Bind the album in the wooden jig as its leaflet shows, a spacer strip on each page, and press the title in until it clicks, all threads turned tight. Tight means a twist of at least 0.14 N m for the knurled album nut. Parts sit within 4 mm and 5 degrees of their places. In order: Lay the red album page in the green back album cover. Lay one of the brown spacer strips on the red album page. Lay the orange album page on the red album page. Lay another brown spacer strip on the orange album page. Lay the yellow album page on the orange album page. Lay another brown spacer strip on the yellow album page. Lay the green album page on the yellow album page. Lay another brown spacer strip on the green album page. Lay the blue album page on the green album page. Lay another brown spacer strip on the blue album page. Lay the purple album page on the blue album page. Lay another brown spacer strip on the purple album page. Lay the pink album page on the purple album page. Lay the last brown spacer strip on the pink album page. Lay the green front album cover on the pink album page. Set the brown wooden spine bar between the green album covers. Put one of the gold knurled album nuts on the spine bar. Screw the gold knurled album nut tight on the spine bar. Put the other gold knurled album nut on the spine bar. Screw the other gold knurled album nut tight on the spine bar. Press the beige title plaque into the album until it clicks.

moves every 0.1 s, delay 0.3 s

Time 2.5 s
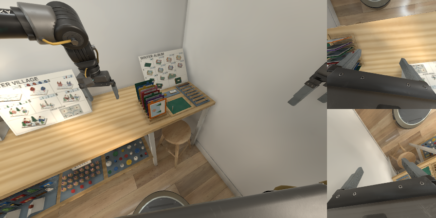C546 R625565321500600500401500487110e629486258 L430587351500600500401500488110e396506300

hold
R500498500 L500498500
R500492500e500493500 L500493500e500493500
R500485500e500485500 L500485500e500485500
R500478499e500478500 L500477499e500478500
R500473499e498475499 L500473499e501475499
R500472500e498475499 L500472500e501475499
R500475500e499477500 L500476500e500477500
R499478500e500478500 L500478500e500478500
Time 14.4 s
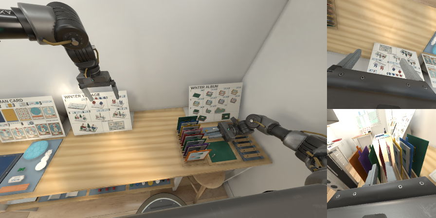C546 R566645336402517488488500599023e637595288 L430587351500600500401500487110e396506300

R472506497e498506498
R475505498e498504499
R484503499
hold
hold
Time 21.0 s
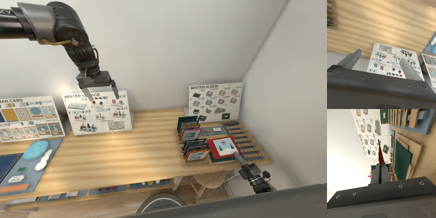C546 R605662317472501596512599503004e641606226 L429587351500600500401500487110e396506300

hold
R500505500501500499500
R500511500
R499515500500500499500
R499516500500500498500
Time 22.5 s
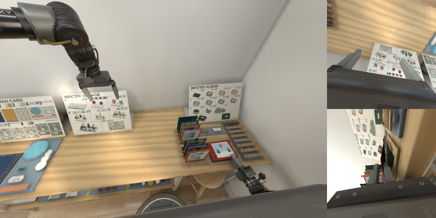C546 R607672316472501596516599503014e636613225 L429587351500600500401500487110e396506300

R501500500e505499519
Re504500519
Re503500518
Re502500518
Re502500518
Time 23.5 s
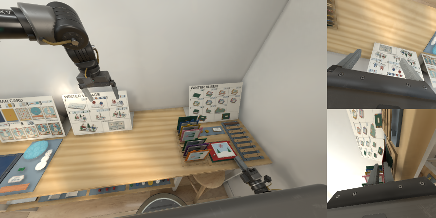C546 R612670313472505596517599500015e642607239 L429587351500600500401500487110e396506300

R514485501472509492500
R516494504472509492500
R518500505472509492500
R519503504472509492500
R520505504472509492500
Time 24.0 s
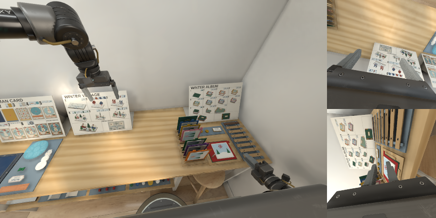C546 R620661312490547588525587457027e656576250 L430587351500600500401500487110e396506300

R520505504473509492500
R518504503476508493500
R516504503479507494500
R515504502480506494500
R516504502480506494500
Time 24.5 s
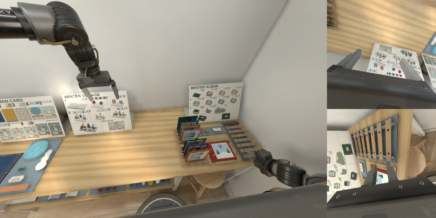C546 R629664315510581559525555420027e658555259 L429587351500600500401500487110e396506300

R516504502480507494500
R517506504480508494500
R518508506478508494500e490554518
R515508506479508495500e486552525
R509507506485505496500e486537525
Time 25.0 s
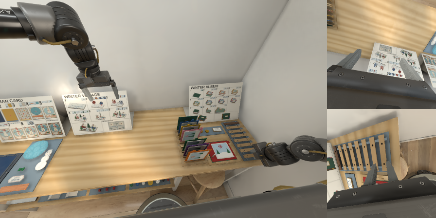C546 R637666316524593528520524405027e657561262 L429587351500600500401500487110e396506300

R504506504490503498500
R501504502495502499500
hold
hold
hold
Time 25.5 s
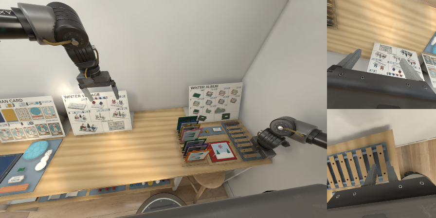C546 R642668319530595505512501401027e652577270 L429587351500600500401500487110e396506300

hold
hold
R500510500
R500519499
R500521499499500500500
R500516500
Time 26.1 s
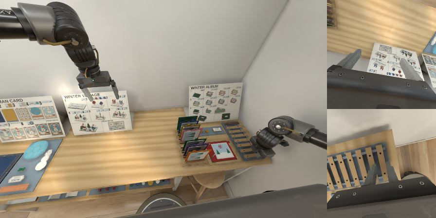C546 R642670319531595504512501401027e651578271 L429587351500600500401500487110e396506300

R500510500
R499505500501500500473
hold
R500500499
hold
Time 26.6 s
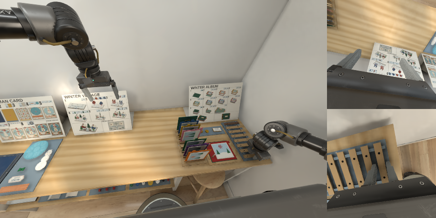C546 R642677319531595504512500401027e650582271 L429587351500600500401500487110e396506300

R500498500
R500488500
R498476501500498500500
R489470502500492500500
R478472503500484501500
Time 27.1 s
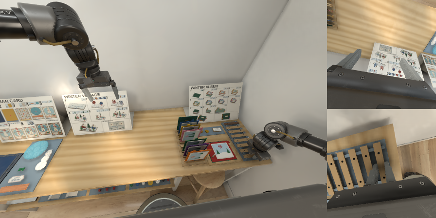C546 R642676318531595504512501401019e650581271 L429587351500600500401500487110e396506300

R469482505501477501500
R465491506501473502500
R462495507501470502500
R462496507501470502500
R460496506502470503500
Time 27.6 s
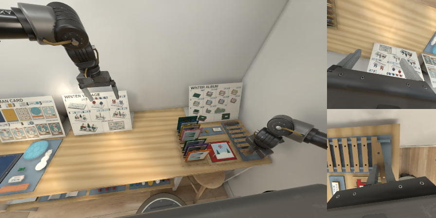C546 R631665320527595514540502409019e652577271 L430587351500600500401500487110e396506300

R460496506502471503500
R460495506502471502500
R460495506501470502500e497504506
R461496505501470502500
R460496504501471503500
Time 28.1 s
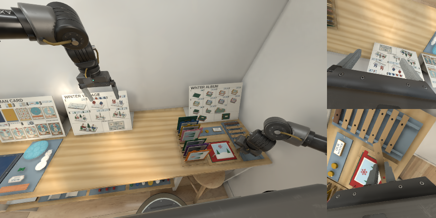C546 R611663324513596527580506440019e651580272 L429587351500600500401500487110e396506300

R457497503502471503500
R456499503502471503500
R454504500501474502500
R456507498501478501500
R465507497501485501500
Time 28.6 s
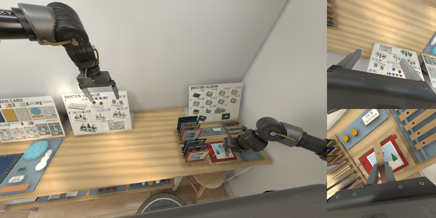C546 R591661326494595531599510488019e648584275 L429587351500600500401500487110e396506300

R478505498500492501500
R490503499500497501500
R496502499500498500500
hold
hold
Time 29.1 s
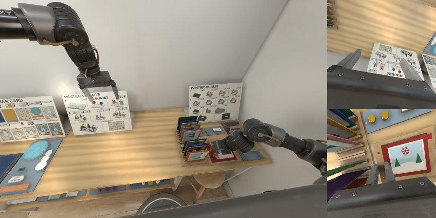C546 R576664325485594529599512511019e642593280 L430587351500600500401500487110e396506300

hold
R500501500
R500503499
R500505499
R500505499
R500505500
R500506500
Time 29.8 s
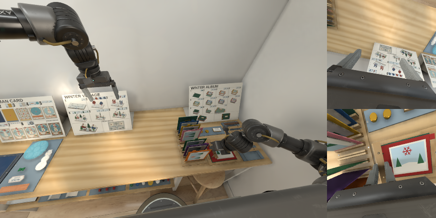C546 R576665325485595529599512512019e642594280 L429587351500600500401500487110e396506300

R500505500
hold
hold
R500505500
R500510500
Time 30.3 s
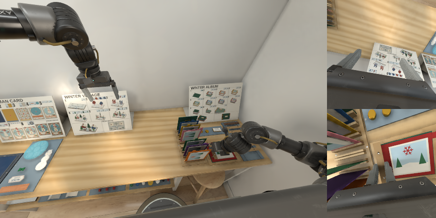C546 R576668325485595529599512512019e642595279 L429587351500600500401500487110e396506300

R500516500
R500517501
R500515500
R500512500501500500510
R500507500501500500507
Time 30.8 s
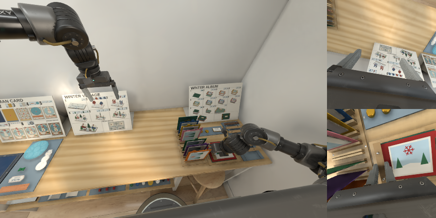C546 R576672325485595529599512512019e641597277 L429587351500600500401500487110e396506300

hold
hold
R501498500500500501496
R504489500502497502500
R508479501504494504500
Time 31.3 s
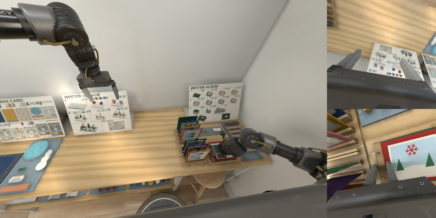C546 R576676325485594530599512512026e641599275 L429587351500600500401500487110e396506300

R510472500507488508500
R508471499510482512500
R505473498513479514500
R502476498514478514500
R500480497514478514500
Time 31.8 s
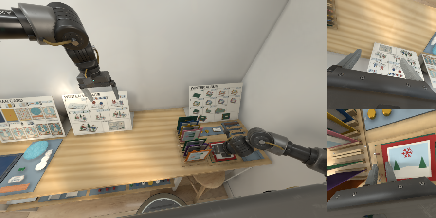C546 R579668325475591533595518524022e650586268 L430587351500600500401500487110e396506300

R499483497514479514500
R499486496512481513500
R500488495511483511500
R499488495511483511500
R498488494511482512500
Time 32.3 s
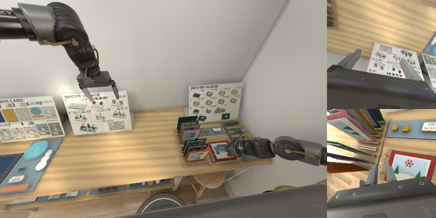C546 R579658323442573537574528561022e656570261 L430587351500600500401500487110e396506300

R497487493512480514500
R496487492513479514500
R494487491513478514500
R493488491513478514500
R489491490513478514500
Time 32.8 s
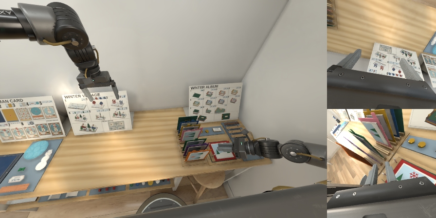C546 R579651320419552527545526586022e656570260 L429587351500600500401500487110e396506300

R486493489513479514500
R483495490512480513500
R483496491510483511500
R487498494507487508500
R492499496504492504500
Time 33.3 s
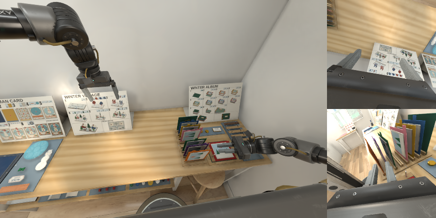C546 R574647315404527503505510599022e652582265 L429587351500600500401500487110e396506300

R496500498502496502500
R498500498501498501500
hold
hold
hold
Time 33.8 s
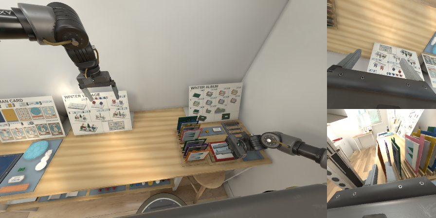C546 R569646313402518489489500599022e649587270 L429587351500600500401500487110e396506300

R489501499
R478503497
R473504496
R475504496
R484503497
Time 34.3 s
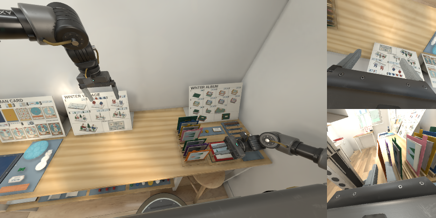C546 R565647312402518488488500599022e648588270 L429587351500600500401500487110e396506300

hold
hold
R500500500501500500478
hold
hold
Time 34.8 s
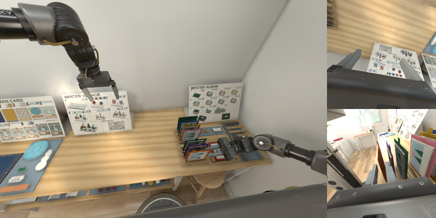C546 R558648311402518488488500599022e647592270 L429587351500600500401500487110e396506300

hold
hold
hold
R503487501
R508474501
R523465502500501500500
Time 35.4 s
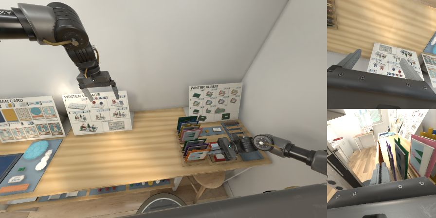C546 R558648311402518488488500599004e647592270 L429587351500600500401500487110e396506300

R536465502500503501500
R540473497500510501500
R536483490500517501500
R530491485500521501500
R526494484500523501500
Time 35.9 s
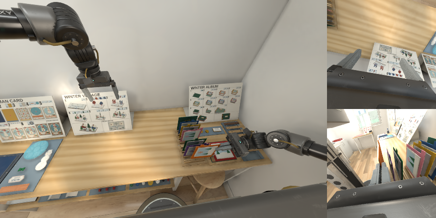C546 R571634312402518494494500600004e654575264 L429587351500600500401500487110e396506300

R524497483500525501500
R526499483498528503500
R529501485496529505500
R530503491492526511500
R527505498489522516500
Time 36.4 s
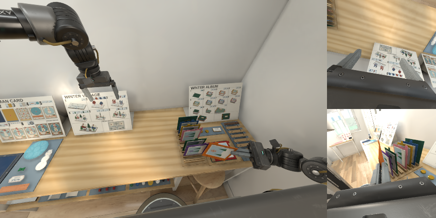C546 R584631304407517533533501594004e658555260 L430587351500600500401500487110e396506300

R523508505486519520500
R521509509485517522500
R520510510485515524500
R519510511485514524500
R518511511485514524500
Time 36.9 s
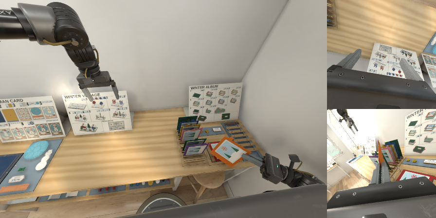C546 R597633304422505562560531573004e657566253 L429587351500600500401500487110e396506300

R517513511485515523500
R514515511485515523500e493527478
R511517511484514523500e492527474
R508519511485514523500e491525476
R505521511486513522500
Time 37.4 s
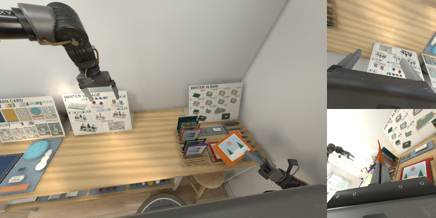C546 R606639310439495579554570546004e655581245 L429587351500600500401500487110e396506300

R500522510487512519500
R497522509488510517500
R494525508488510517500
R494527508488510517500
R495523505491508513500
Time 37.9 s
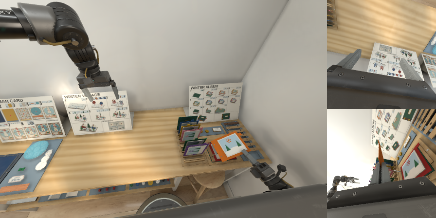C546 R607649315459497591531594517004e650593236 L429587351500600500401500487110e396506300

R496518502494505508500
R498511500497503504500
R499505500
R500501500
R500500500
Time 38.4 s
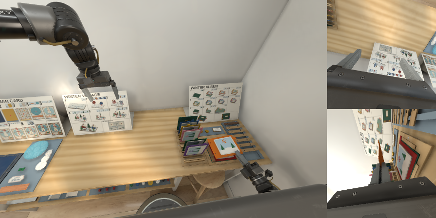C546 R605660317470502595513599502004e645602233 L429587351500600500401500487110e396506300

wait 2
R500501500501500500500
R500503500
R500504500502500500500
R500505500
R500506500
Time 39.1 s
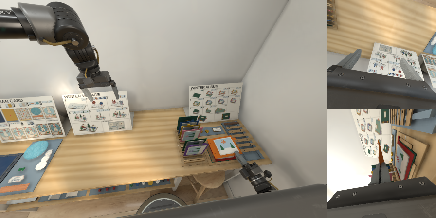C546 R605661317471502596512599502004e644603232 L429587351500600500401500487110e396506300

R499506499
R499504499
R500502500
hold
hold
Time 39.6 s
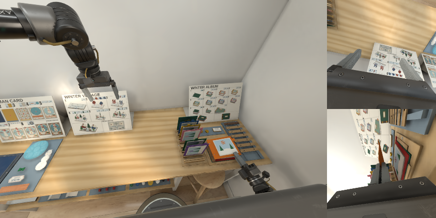C546 R605663317471500596512599503004e642606231 L429587351500600500401500487110e396506300

hold
R500507500500500499500
R500515500500500498500
R499519500500500498500
R499517499500500498510
R499511499
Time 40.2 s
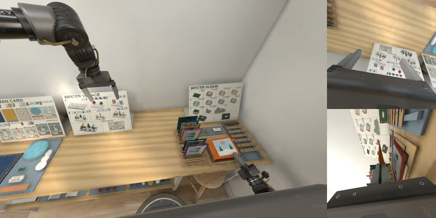C546 R605666317471501596514599503004e641608231 L429587351500600500401500487110e396506300

hold
hold
R502500499
R510500494
R518498489499500499513
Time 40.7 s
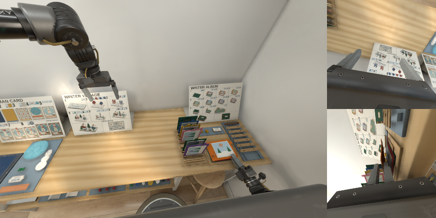C546 R605671317471501596515599503014e638612231 L429587351500600500401500487110e396506300

R522492486495502498500
R522484487490504497500
R518476493483506495500
R514474499477508493500
R512481504473509492500
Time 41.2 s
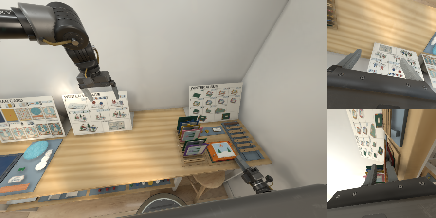C546 R613668312473508596518598496027e643603230 L429587351500600500401500487110e396506300

R513491508472510492500
R517499511472510492500
R519504512471510492500
R520507512472509492500
R520507513473509491500
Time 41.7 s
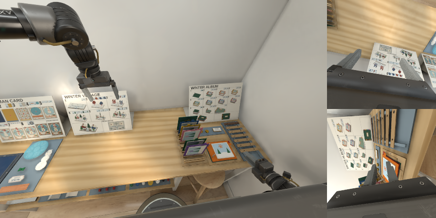C546 R620661314491552585525584452027e657572247 L430587351500600500401500487110e396506300

R518506511476508492500
R515504508480507493500
R513504506482506495500
R513504506483506495500
R514504506484506495500
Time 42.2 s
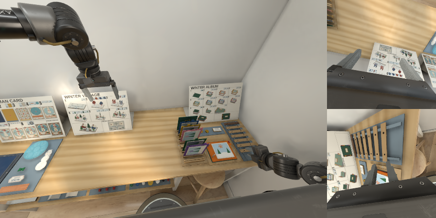C546 R629664320511582556525552419027e657554262 L430587351500600500401500487110e396506300

R513504505484506495500
R512504505484506496500e492559497
R512506506483506496500e485559513
R512508508482506495500e479554529
R508509508483505496500e479538537
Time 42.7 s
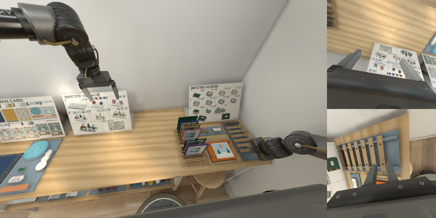C546 R636665324522592531519527406027e656571259 L429587351500600500401500487110e396506300

R505508508486504497500e484516537
R504505505490503497500e490501530
R503503503e495497518
R501502501498501499500e498498509
hold
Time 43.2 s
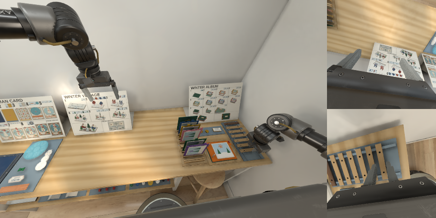C546 R641669327530595506512502401027e648585273 L429587351500600500401500487110e396506300

hold
hold
hold
hold
R500510499
R500519499e498503502
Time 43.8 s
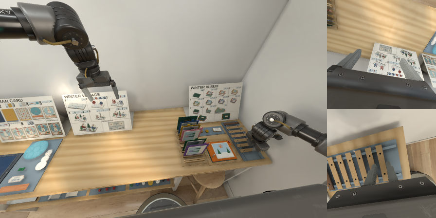C546 R641669327531595504511500401027e648584276 L429587351500600500401500487110e396506300

R500521500499499500500
R500514501
R499509500
R500505499501500500473
hold
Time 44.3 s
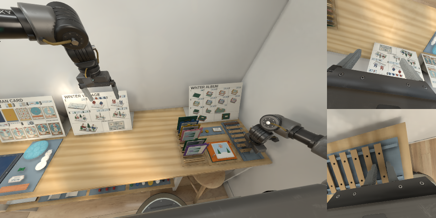C546 R641676327531595503512499401027e646586277 L429587351500600500401500487110e396506300

R500500500
hold
R500498501
R500487500e503489503
R498475500500498500500e506478504
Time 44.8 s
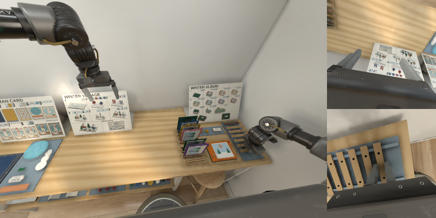C546 R641677327531595504512500401019e647587276 L429587351500600500401500487110e396506300

R490470499500492501500e508472503
R479473499500484501500e507476501
R470482499501477502500
R465490500501473502500
R463495500501471502500
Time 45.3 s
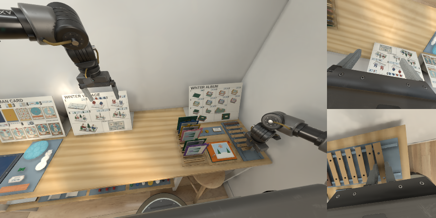C546 R637667327530595508523501403019e649578277 L429587351500600500401500487110e396506300

R462496500501470502500
R462496500502470503500
R461496499502470503500
R461495499502470502500
R461495499502471502500
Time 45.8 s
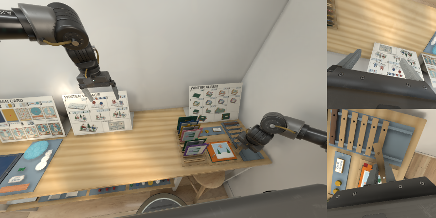C546 R619664327519596522566504425019e650576276 L429587351500600500401500487110e396506300

R461496499501470503500
R460496498501470503500
R458497497502470503500
R457499497502472502500
R454503496501474502500
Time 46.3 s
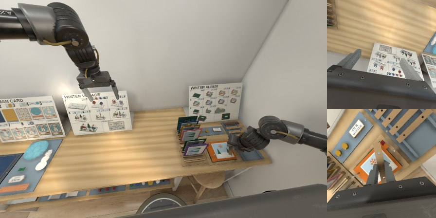C546 R599662327501595530594509468019e650578276 L429587351500600500401500487110e396506300

R456507496501478502500
R466508496501485501500
R479506497501492501500
R490502498
R495501499500498500500
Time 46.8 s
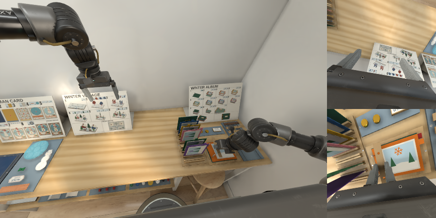C546 R579663325486594530599512508019e645586281 L430587351500600500401500487110e396506300

hold
hold
hold
R501501500
R501503500
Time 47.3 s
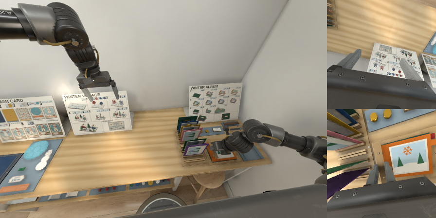C546 R576664325485594529598512512019e643588282 L429587351500600500401500487110e396506300

R501505499
R500505500
R500506500
R500506500
R500505499
